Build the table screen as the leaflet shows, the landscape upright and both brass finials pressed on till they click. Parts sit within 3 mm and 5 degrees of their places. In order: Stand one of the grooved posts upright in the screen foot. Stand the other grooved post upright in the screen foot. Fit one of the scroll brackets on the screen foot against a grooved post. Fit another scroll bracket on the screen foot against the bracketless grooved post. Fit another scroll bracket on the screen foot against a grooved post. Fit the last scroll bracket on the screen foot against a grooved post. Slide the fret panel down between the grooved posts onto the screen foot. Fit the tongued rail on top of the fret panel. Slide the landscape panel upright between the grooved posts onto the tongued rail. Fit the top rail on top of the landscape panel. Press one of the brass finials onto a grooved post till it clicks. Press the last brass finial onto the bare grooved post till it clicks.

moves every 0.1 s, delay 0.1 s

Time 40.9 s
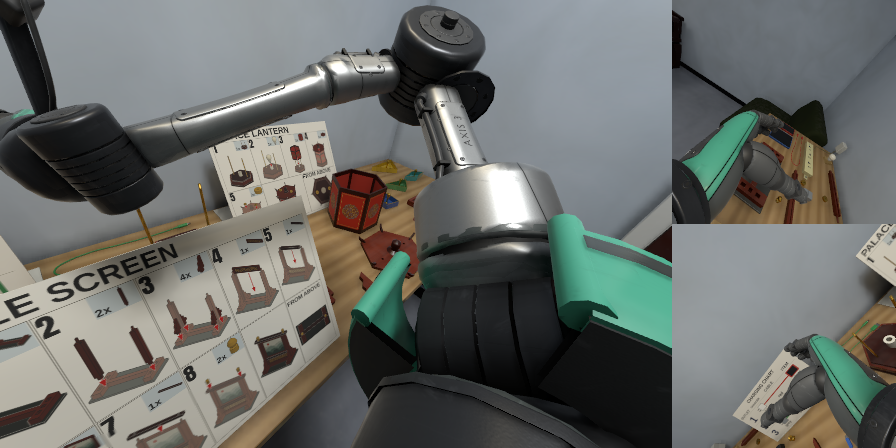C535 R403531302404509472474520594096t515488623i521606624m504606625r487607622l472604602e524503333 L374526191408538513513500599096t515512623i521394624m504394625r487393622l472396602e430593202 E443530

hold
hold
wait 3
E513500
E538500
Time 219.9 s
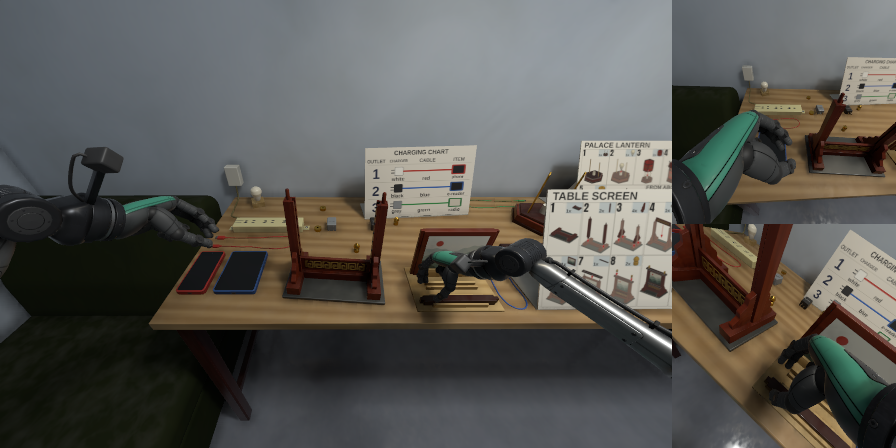C536 R559621344480598494472500596042t515519624i524575625m506575625r490540566l479539560e614576249 L439572337561577516526500403020t515471624i524435626m506436625r490460566l478461559e390584240 E500530

R498515499t500506500i500496500m500495500
R498517499t500505500i500496500m500494500
R499513500t500504500i500496500m500495500
R500509500t500504500i500496500m500494500
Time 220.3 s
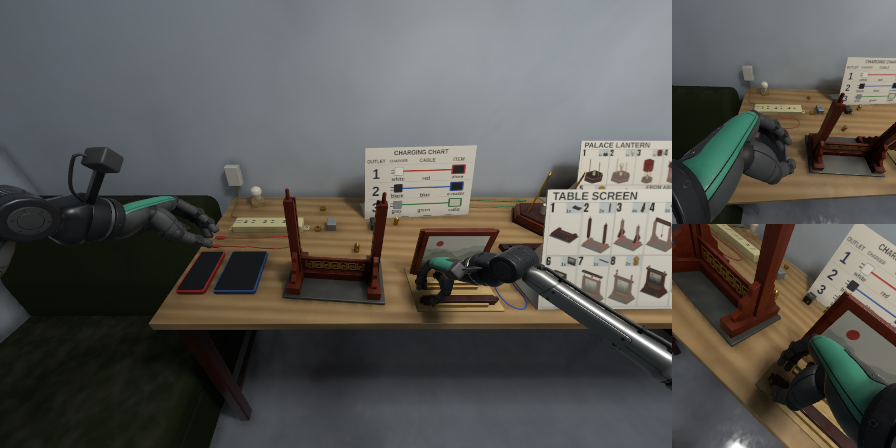C536 R558628344481598493471502596029t515526624i524570625m506568626r490540566l479539560e612578249 L439572337561577516526500403020t515471624i524435626m506436625r490460566l478461559e390584240 E500530

R500505500t500504500i500496500m500494500
R499503500t500505500i500496500m500494500
R499501500i500496500m500494500
Rt500499500i500496500m500494500
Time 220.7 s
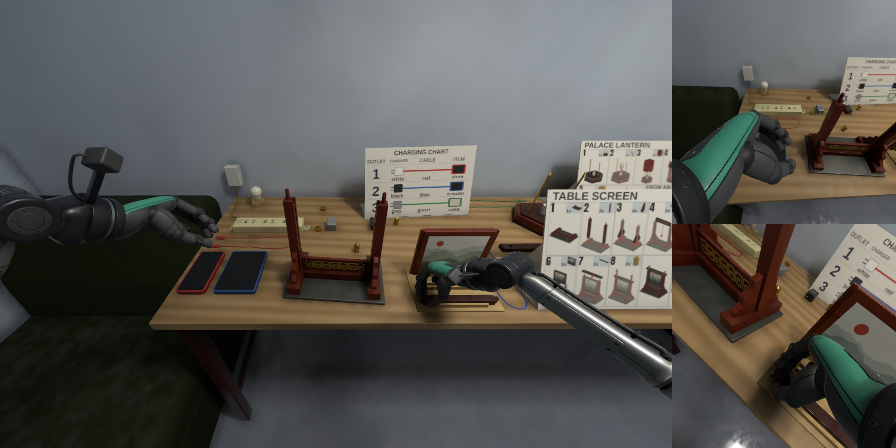C536 R558630344481598493472502596019t515530625i524565625m506562626r490540566l479539560e612578249 L439572337561577516526500403020t515471624i524435626m506436625r490460566l478461559e390584240 E500530

Ri500496500m500499499
Ri500495500m500500499
Ri500495500
Ri500495500
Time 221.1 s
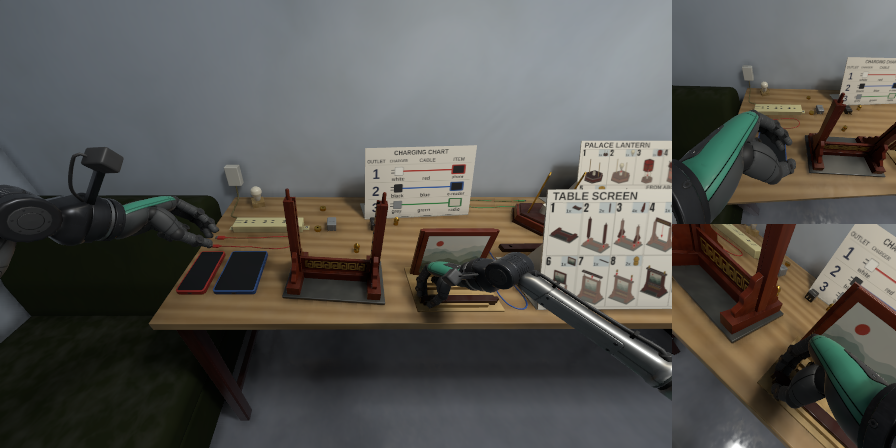C536 R558630344481598493472502596017t515528625i524560625m507561626r490540566l479539560e612578248 L439572337561577516526500403020t515471624i524435626m506436625r490460566l478461559e390584240 E500530

hold
Rt500508498m500496498r500500499l500500499
Rt501515496i499494497m499493497r500500497l501500498
Rt501519494i498492496m499491496l501500497
Rm499492497r500500497
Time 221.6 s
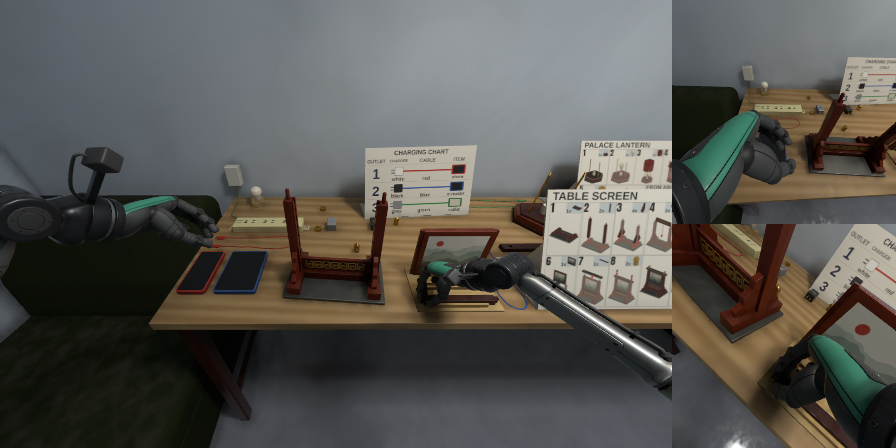C536 R558630344481598493472502596014t516530624i524558625m506560625r490540564l479539558e612578248 L439572337561577516526500403020t515471624i524435626m506436625r490460566l478461559e390584240 E500530

Rt501517495i498491497r500500497l501500497
Rr500500497
Rr500500497l500500498
Rr500500497l500500498
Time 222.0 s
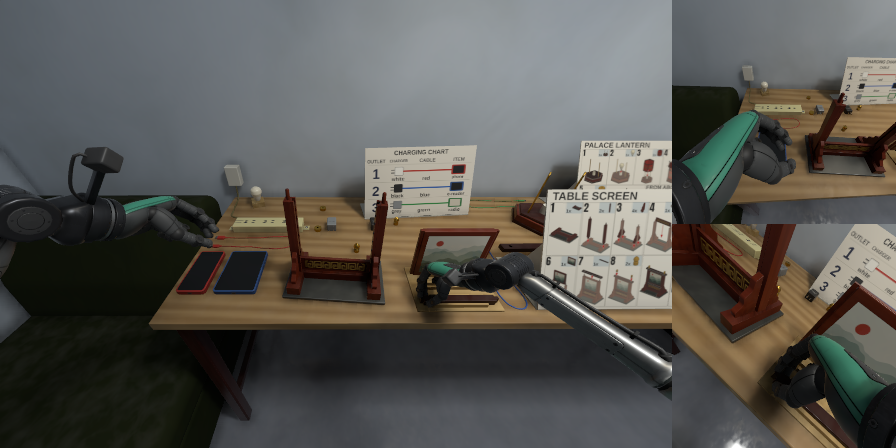C536 R558630344481598493472502596013t516531624i524558625m506559625r491540561l480539555e612578248 L439572337561577516526500403020t515471624i524435626m506436625r490460566l478461559e390584240 E500530

hold
R497500500r499501498l500501498
R493500500
R486499499
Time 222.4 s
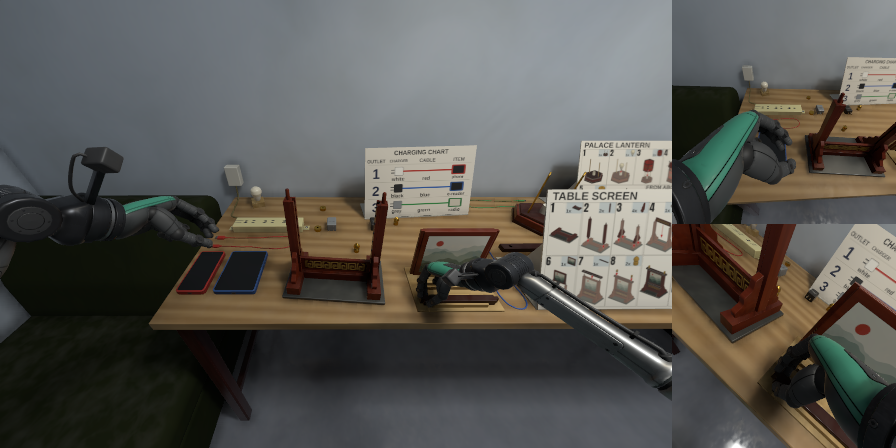C536 R557630344481598493472501596013t516531624i524558625m506559625r490540558l479539553e611579249 L439572337561577516526500403020t515471624i524435626m506436625r490460566l478461559e390584240 E500530

R481499499t500517495r500501499l500501499
R474499500
R469499500
R474499499501500500500r500501499l500501499
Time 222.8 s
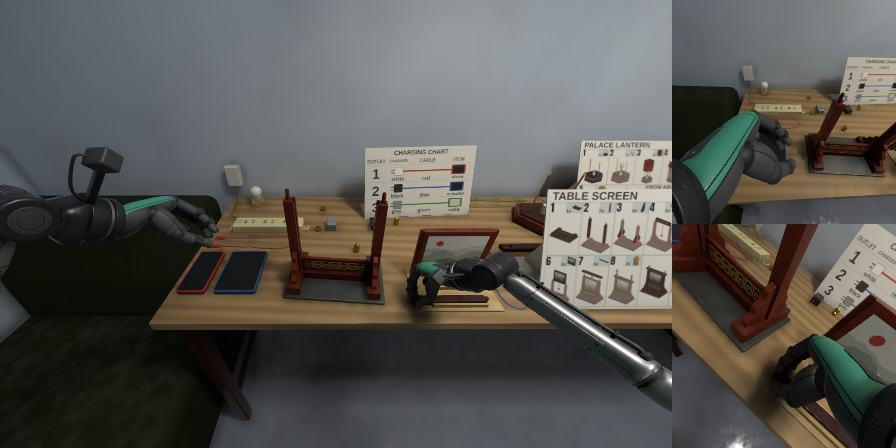C536 R548630344481598493472502596013t516531624i524558625m506559625r490541557l478541552e607583252 L439572337561577516526500403020t515471624i524435626m506436625r490460566l478461559e389584240 E500530

R483499499
R492500500
Rr499502499
hold
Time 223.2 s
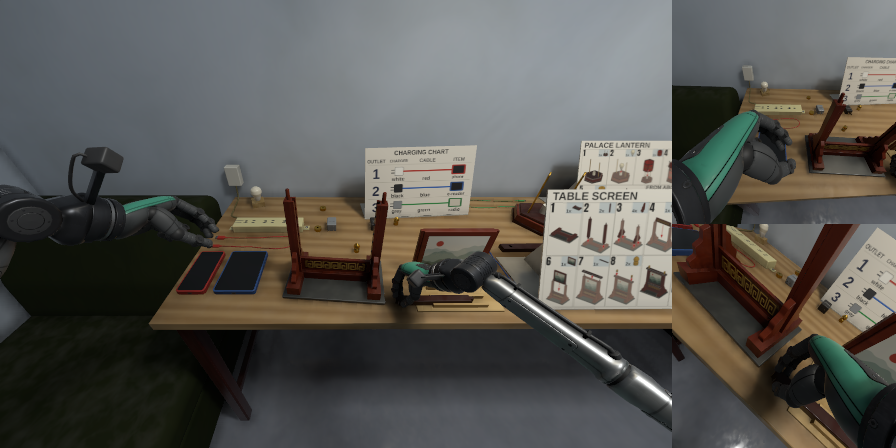C536 R541630344481598494472501596013t515531624i524558625m506559625r490542556l478542551e605584253 L439572337561577516526500403020t515471624i524435626m506436625r490460566l478461559e390584240 E500530

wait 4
R501500500
hold
hold
hold
Rt499509497i499496498m500496498
Rt500501500i500499500m500499500
R501500500t500499500i500501500m500501500
R502500500t500499500i500502500m500502500
R505500500500502500500t500498500i500502500m500502500
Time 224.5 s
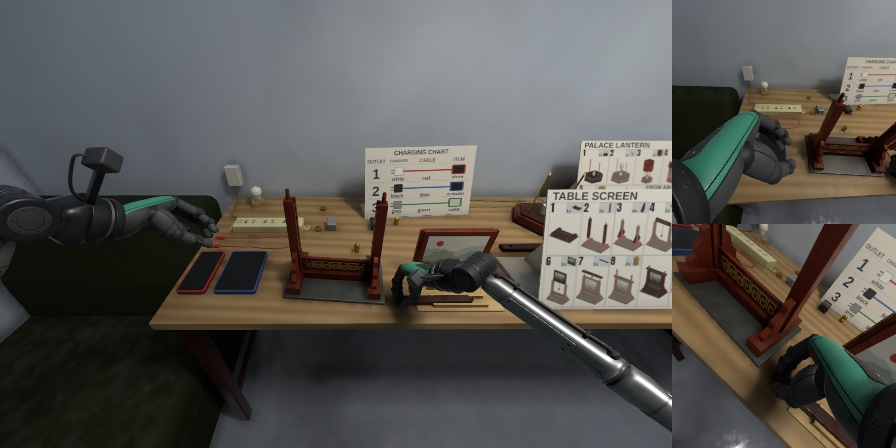C536 R542630344481598494472501596016t516529625i524559626m506560625r489543556l478542551e605584253 L439572337561577516526500403020t515471624i524435626m506436625r490460566l478461559e390584240 E500530

R509499500500505500500t500498500i500503500m500503500
R516499500500509501500t500494500i500510500m500507500r500499502l500499501
R524500499500512501500t499496500i500511500m500507500r500498506l501498505
R527500499500513500500r500499504l500499504
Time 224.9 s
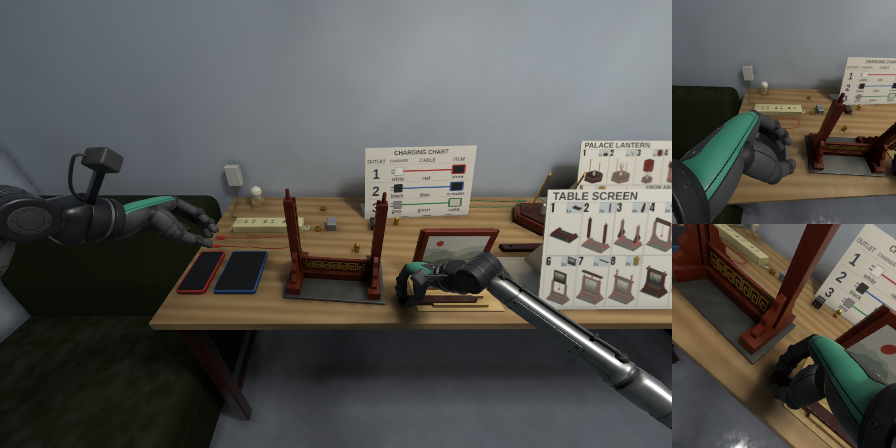C536 R549630344480598496484501599029t515524625i524568625m506567625r490542558l478540552e608583250 L439572337561577516526500403020t515471624i524435626m506436625r490460566l478461559e390584240 E500530

R525499500500513500500i500502500r501497504l501499503
R518500500499509500500i500498500r501498504l500500502
R510500500499505500500t500501500
R504500500r500500502l500500502
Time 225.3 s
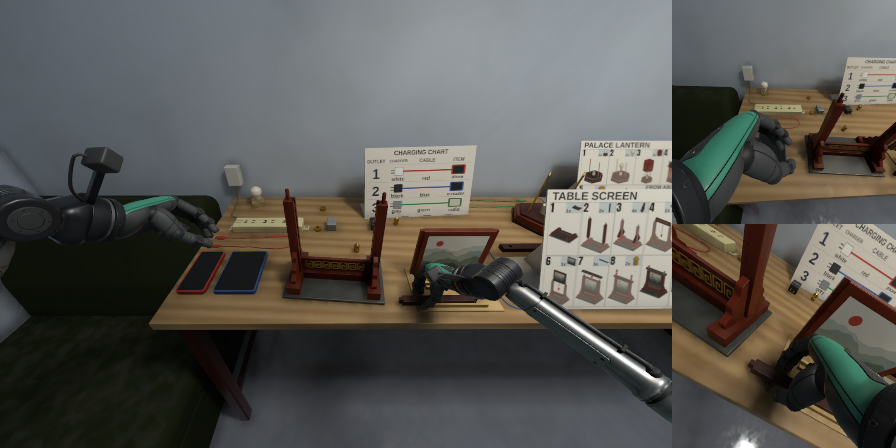C536 R556630344479598498497501600031t515524625i524570626m506569625r491539563l478540556e610582247 L439572337561577516526500403020t515471624i524435626m506436625r490460566l478461559e390584240 E500530

R501500500500501500500r500500502
Rl500500502
hold
Rt500503500i500497500m500497500r500501501l501499502
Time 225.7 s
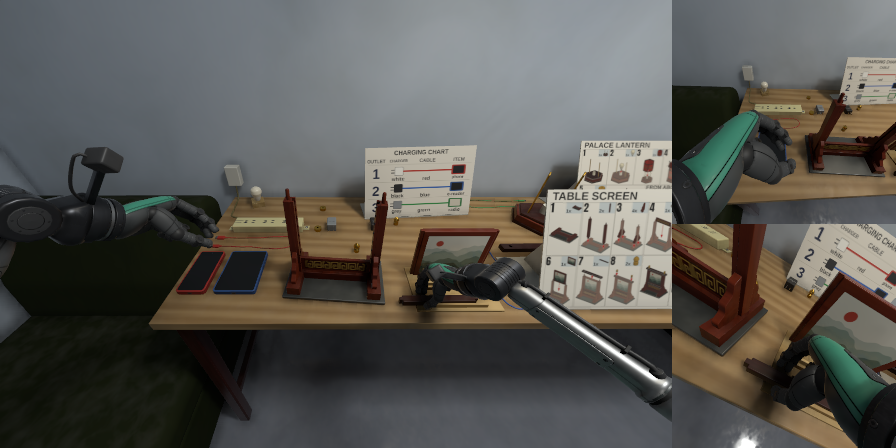C536 R557630344479598498499501600030t515525625i524569626m506569625r491539565l478540558e610582246 L439572337561577516526500403020t515471624i524435626m506436625r490460566l478461559e390584240 E500530

Rt500505500i500494500m500495500
Rt500505500
Rt500505500i500494500m500495500
Rt500500499i500494500m500495500
Rt500499500i500494500m500495500
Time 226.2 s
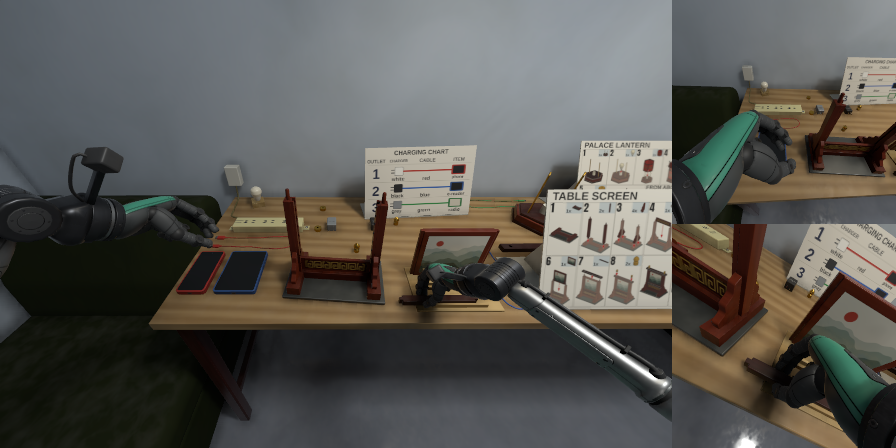C536 R557630344479598498499501600018t515529625i524563626m506563625r491540566l479539560e610582246 L439572337561577516526500403020t515471624i524435626m506436625r490460566l478461559e390584240 E500530

Rt500502500i500498500m501500500
Rt501511498i499497499m500498499r499500499l500500499
Rt502519495i498494497m500495497r499500497l500500497
Rt502522493i498490496m499491496l501500497
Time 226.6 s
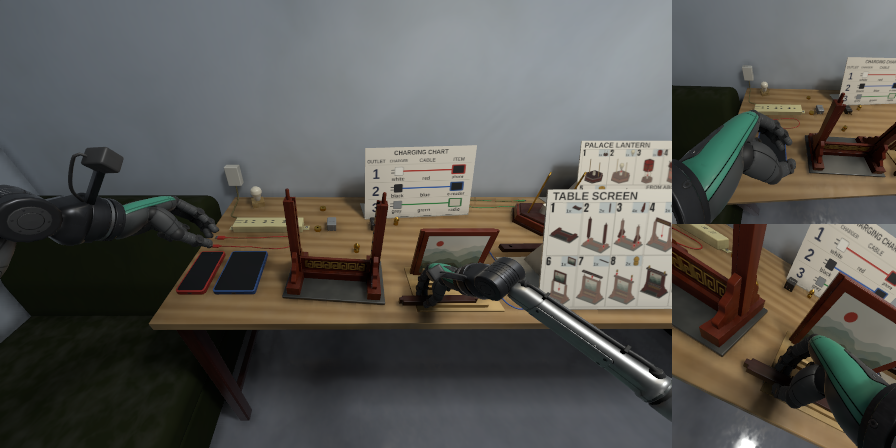C536 R557630344479598498499501600016t515530625i524561626m506561625r490540566l479539559e610582246 L439572337561577516526500403020t515471624i524435626m506436625r490460566l478461559e390584240 E500530

Rr500500497
Ri498488496m499490496r500500497l501501497
hold
Rt502520493r500500497
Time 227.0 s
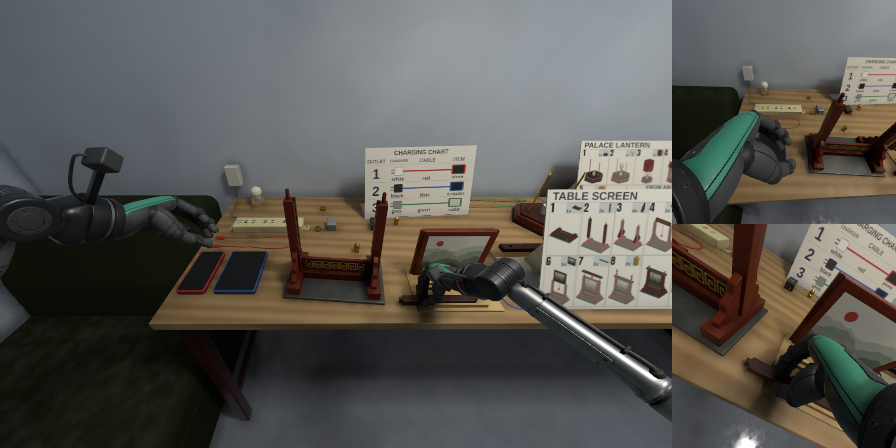C536 R557630344479598498499501600015t515531624i523561626m506561625r490540561l479540555e610582246 L439572337561577516526500403020t515471624i524435626m506436625r490460566l478461559e390584240 E500530

Rm500491496r500501497l500500498
R500498500
R500491499r500501497l500500498
R500482499501500499500
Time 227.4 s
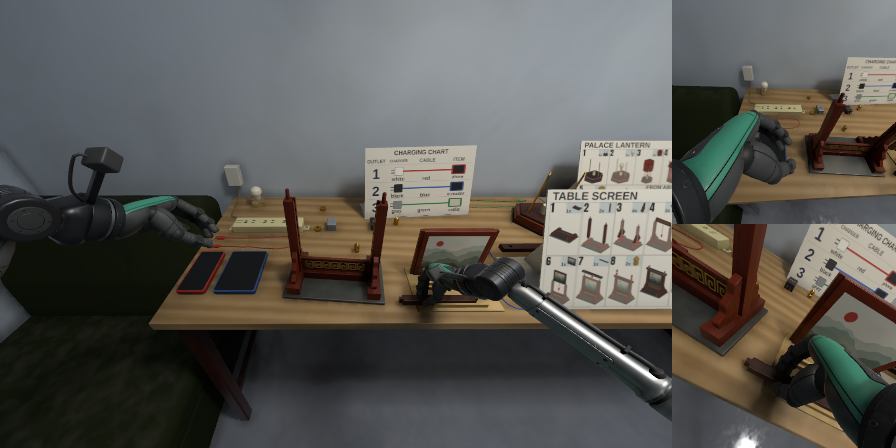C536 R557629344479598498498501600015t515531624i523561626m506561625r490541558l479540553e611582246 L439572337561577516526500403020t515471624i524435626m506436625r490460566l478461559e390584240 E500530

R499472499
R496464500r500501499l500501499e505489508
R493454501
R490448502
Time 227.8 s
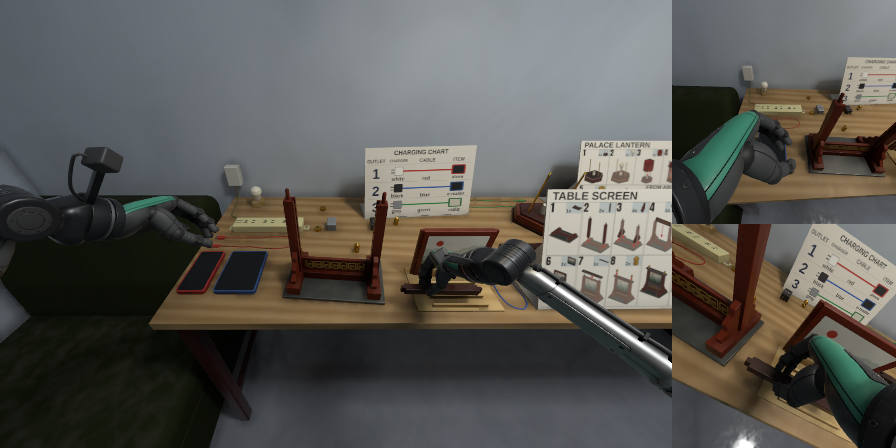C536 R555614344480598499499500600015t515531624i523561626m506561625r490542557l478541551e612577249 L439572337561577516526500403020t515471624i524435626m506436625r490460566l478461559e389584240 E500530

R488445503500501500500r499501499l500501499
R487445503
R488446503
R488446503
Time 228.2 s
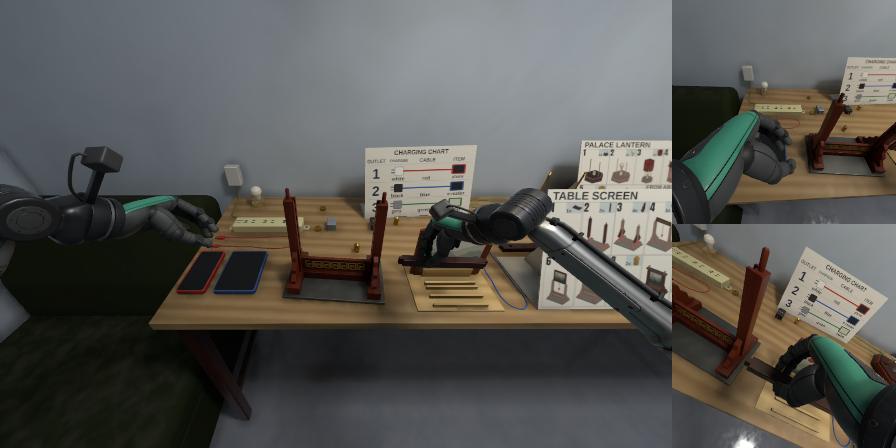C536 R550590346480598500500500600015t515531624i523561626m506561625r489542556l478542551e610574259 L439572337561577516526500403020t515471624i524435626m506436625r490460566l478461559e390584240 E500530

R488446503
R487446504500501500500
R486446504
R484447504
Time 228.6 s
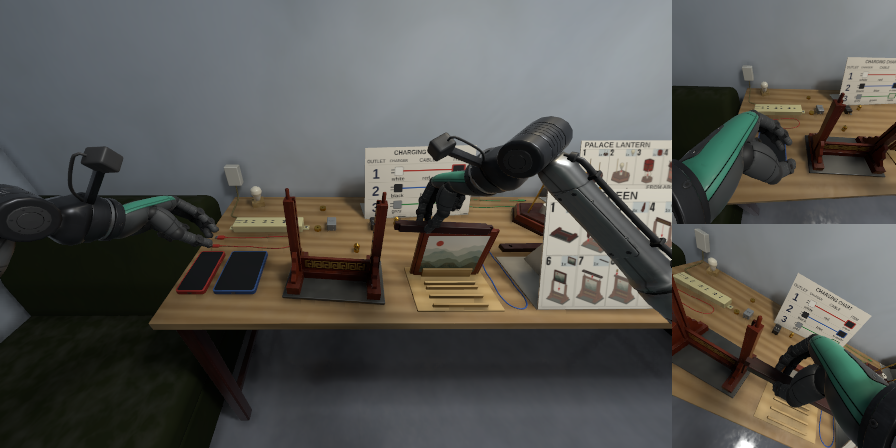C536 R544567348480598500501500600015t515531624i523561626m506561625r489542556l478542551e603567272 L439572337561577516526500403020t515471624i524435626m506436625r490460566l478461559e389584240 E500530

R481448505
R479448507500501500500
R475450508
R470454509500501500500e475461525
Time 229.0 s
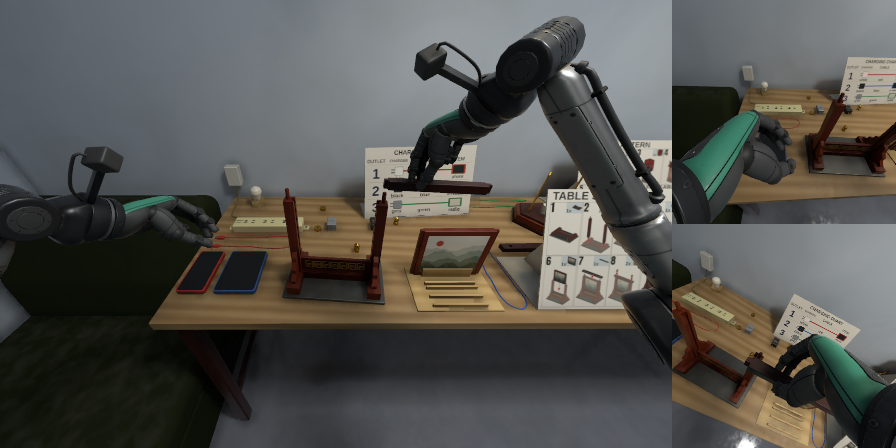C536 R535545350480598500501501600015t515531624i523561626m506561625r489542556l478542551e592555285 L439572337561577516526500403020t515471624i524435626m506436625r490460566l478461559e389584240 E500530

R463463511500501500500e476460520
R457472513501502500500e469468518
R452485515501502501500e463479516
R449498516501502501500
